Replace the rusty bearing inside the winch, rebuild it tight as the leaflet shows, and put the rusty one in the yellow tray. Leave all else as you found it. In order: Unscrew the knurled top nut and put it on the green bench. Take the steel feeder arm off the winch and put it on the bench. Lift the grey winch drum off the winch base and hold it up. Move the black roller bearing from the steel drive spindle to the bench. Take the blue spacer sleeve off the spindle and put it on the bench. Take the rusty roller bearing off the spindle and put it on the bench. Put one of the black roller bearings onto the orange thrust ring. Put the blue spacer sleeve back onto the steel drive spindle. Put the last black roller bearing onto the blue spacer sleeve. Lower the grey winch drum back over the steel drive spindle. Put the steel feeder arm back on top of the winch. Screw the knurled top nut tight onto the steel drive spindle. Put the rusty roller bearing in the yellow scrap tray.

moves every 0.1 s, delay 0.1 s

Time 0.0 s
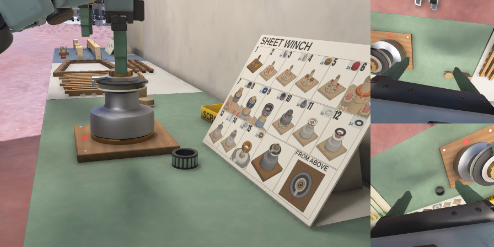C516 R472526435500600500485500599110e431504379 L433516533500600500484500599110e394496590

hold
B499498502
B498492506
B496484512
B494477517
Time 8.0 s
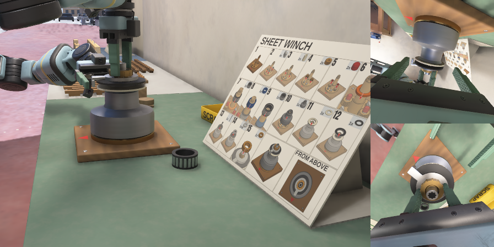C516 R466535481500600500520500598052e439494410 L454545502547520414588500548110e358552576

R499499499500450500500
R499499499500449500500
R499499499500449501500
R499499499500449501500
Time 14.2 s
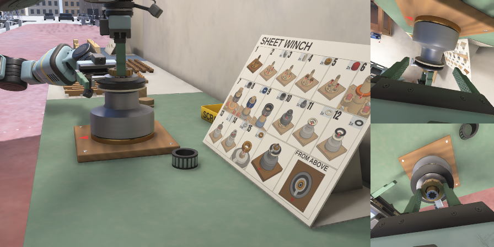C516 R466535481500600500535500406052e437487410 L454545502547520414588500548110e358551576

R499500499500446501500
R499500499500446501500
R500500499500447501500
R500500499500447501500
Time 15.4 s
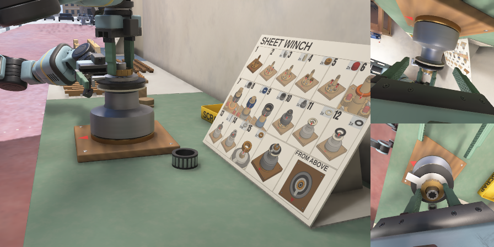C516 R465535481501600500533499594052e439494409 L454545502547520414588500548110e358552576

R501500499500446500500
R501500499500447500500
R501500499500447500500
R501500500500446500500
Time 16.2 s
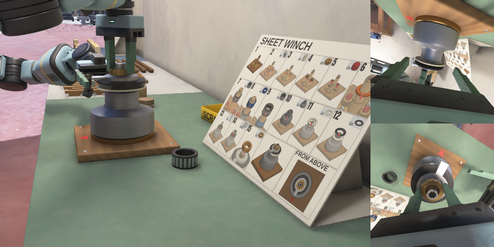C516 R465535480500600500418500558052e440496410 L454545502547520414588500548110e358552576

hold
hold
hold
R500500500500500500515
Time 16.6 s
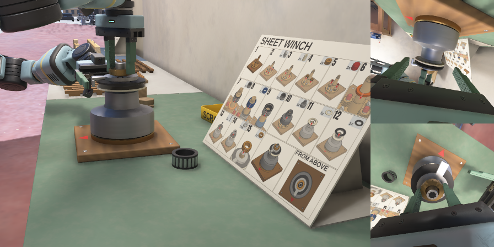C516 R465535480500600500418500557052e439495410 L454545502547520414588500548110e358551576

R500500500500500500510
hold
hold
R500500500500513500500
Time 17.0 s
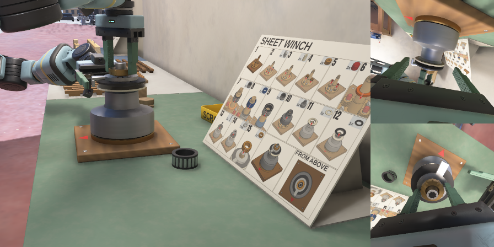C516 R465535480500600500418500557062e439495410 L454545502547520414588500548110e358551576

R500500500500534500500
R500500500500549500500
R500500500500553500500
R500500500500554500500
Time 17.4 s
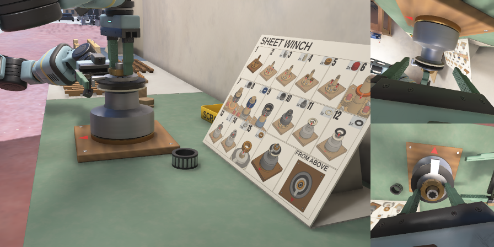C516 R465535480500600500460500592062e439494409 L454545502547520414588500548110e358551576

R500500500500554500500
R500500500500554500500
R500500500500554500500
R500500500500554500500
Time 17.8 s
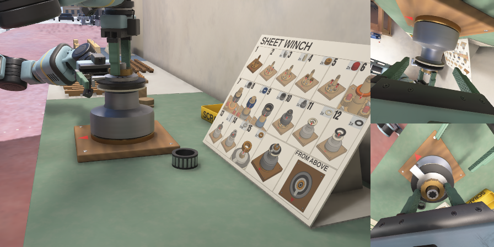C516 R465535480500600500540500592062e439493409 L454545502547520414588500548110e358551576

R500500500500554501500
R500500500500554501500e498492501
R500500500499554500500
R500499500499555500500
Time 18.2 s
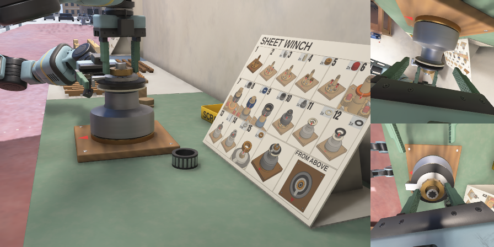C516 R466535480500600500594500534062e438491410 L454545502547520414588500548110e358552576

R500500500500554500500
R500500500500553499500
R500500500500554500500
R500500500500554500500
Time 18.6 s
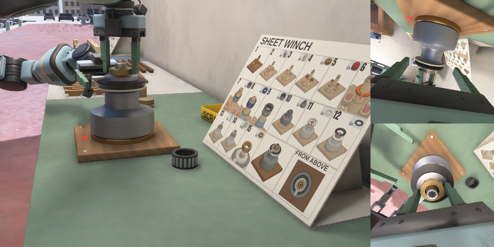C516 R465535480500600500589500454062e438489409 L454545502547520414588500548110e358551576

R500500500500554500500
R500500500499554500500
R500500500499554500500
R500500500500554500500e497491500
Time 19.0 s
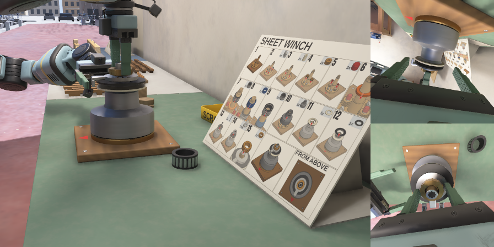C516 R465535480500600500526500403062e437487410 L454545502547520414588500548110e358551576

R500500500500554500500
R500499500500554500500
R500501500500554500500
R500500500499554500500
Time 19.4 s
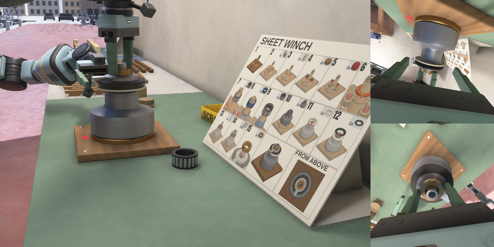C516 R465535480500600500447500415062e436484410 L454545502547520414588500548110e358551576

R500500500499553500500
R500500500500554500500
R500500500500554500500
R500500500500542500500
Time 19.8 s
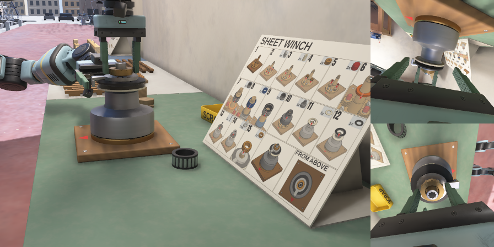C516 R466535480500600500402500481062e434481410 L454545502547520414588500548110e358551576

R500500500500519500500
R500500500500505500500
hold
hold
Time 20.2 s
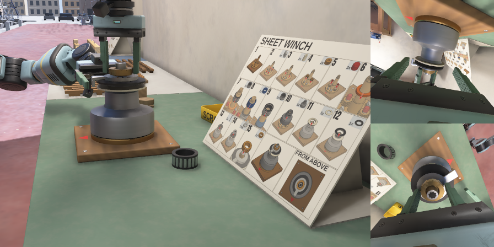C516 R466535480500600500400500509062e434480410 L454545502547520414588500548110e358551576

R500500500500499500460
R500500500500500500460
R500500500500500500460
R500500500500500500490
R500500500500488500490
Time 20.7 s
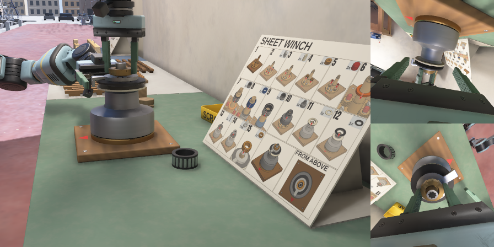C516 R465535480500600500400500509052e434480410 L454545502547520414588500548110e358551576

R500500500500466500490
R500500500500451500500e502505499
R500500500500446500500
R500500500500446500500
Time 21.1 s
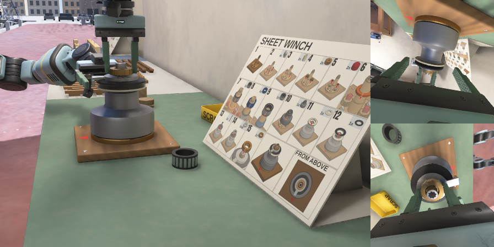C516 R466535480500600500406500466052e435482410 L454545502547520414588500548110e358551576

R500499500500446500500
R500499500500446500500
R500499500500445500500
R500499499501446500500
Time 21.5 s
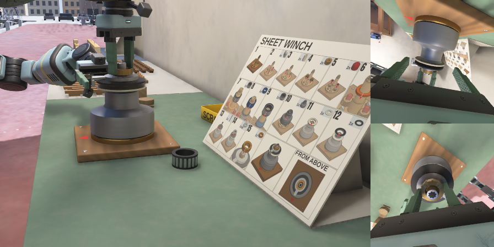C516 R466535481500600500471500404052e437486410 L454545502547520414588500548110e358551576

R500499499501446501500
R500499499500446501500e501504499
R500499499500446500500
R500499499501446500500
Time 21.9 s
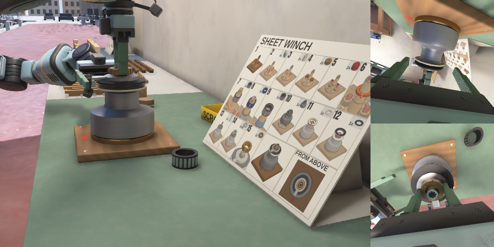C516 R466534481500600500551500414052e437488410 L454545502547520414588500548110e358551576

R500499499501446501500
R500499499501446501500
R500499499501446501500
R500499499501446501500
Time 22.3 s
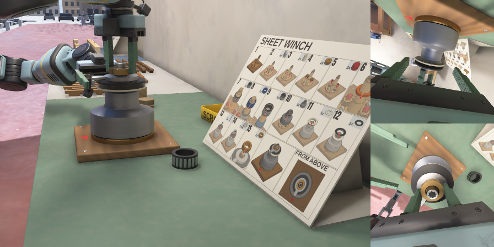C516 R466534481501600500595499469052e438490410 L454545502547520414588500548110e358551576

R500499499500446501500e500502498
R500499499500446501500
R500499499500446501500
R500499499500446501500
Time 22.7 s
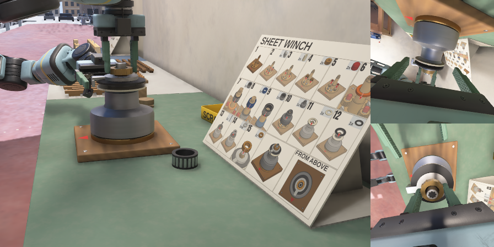C516 R465534481501600500588499548052e439492410 L454545502547520414588500548110e358551576

R500499499500446501500
R500499499500445501500
R500499499500446501500
R500499499500447501500
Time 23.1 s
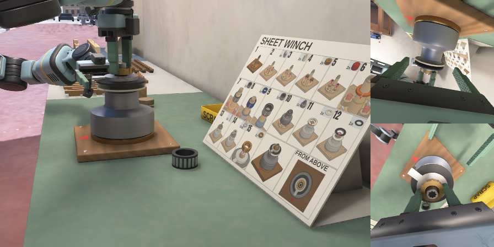C516 R465534481501600500514500599052e439494409 L454545502547520414588500548110e358551576

R500499499500446500500
R500499499500445500500e500499501
R500499500500446500500
R500499500500458500500
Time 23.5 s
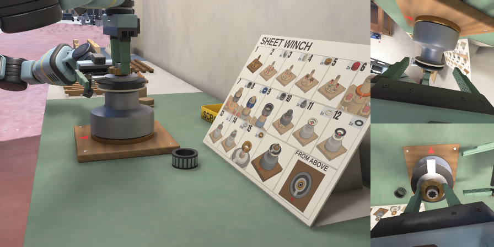C516 R465534481500600500437500578052e439495410 L454545502547520414588500548110e358552576

R500499500500479500500
hold
hold
R500499500500500500514
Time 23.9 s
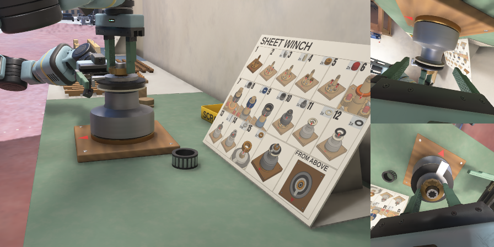C516 R465534480500600500418500557052e440495410 L454545502547520414588500547110e358551576

R500499500500500500510
hold
hold
R500501500500504500500
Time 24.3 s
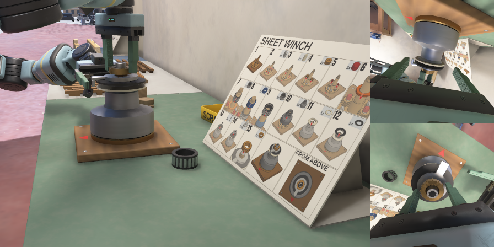C516 R465534480500600500418500557066e439495410 L454545502547520414588500548110e358551576

R500501500500523500500
R500500499500543500500
R500500500500552500500
R500500500500554500500
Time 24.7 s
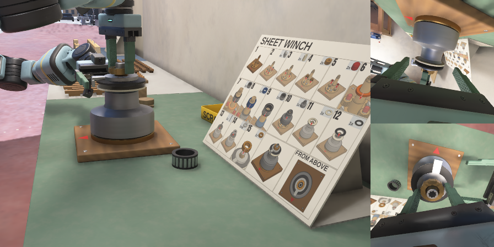C516 R465534480500600500450500587062e439495410 L454545502547520414588500548110e358551576

R500500500499555500500
R500499500500554500500
R500500500500554500500e499495500
R500500499500554500500
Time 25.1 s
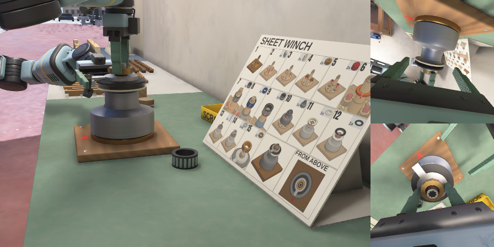C516 R465534480500600500530500595062e439493410 L454545502547520414588500548110e358552576

R500500500500553500500
R500500500500553500500
R500500501500554500500
R500500500500554500500e498492500
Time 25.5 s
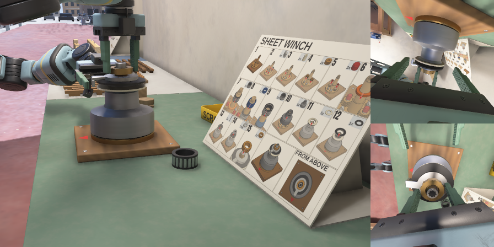C516 R465534480500600500590500543062e439492410 L454545502547520414588500548110e358552576

R500500500500554500500
R500500500500554500500
R500500500500553500500
R500500500500554500500
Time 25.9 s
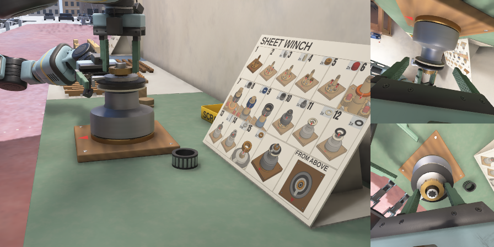C516 R465534480500600500593500463062e438489410 L454545502547520414588500548110e358551576

R500500500500555500500
R500500500500554500500
R500500500499554500500
R500500500499554500500
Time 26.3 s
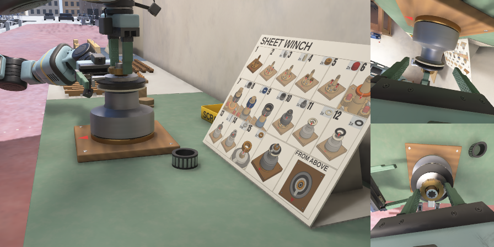C516 R466534480500600500536500407062e437487410 L454545502547520414588500548110e358551576

R500500500500554500500
R500500500500554500500e496490500
R500500499500554500500
R500499500500553500500
